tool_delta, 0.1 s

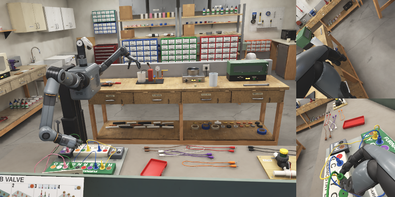R -479 738 1308, 28 59 75, 85 21 -48, 0, tips 14 35 123, 24 57 125, 6 45 63, -14 43 57. L -179 510 2434, 0 100 0, -99 0 12, 96, tips 17 13 122, 29 -106 123, 6 -107 125, -18 -107 121. Base. Camera 868, -2 33 94, 100 5 0

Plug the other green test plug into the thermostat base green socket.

R476507518500500500500t507519493i499482492m500500500r500500500 L501500499 B500500500
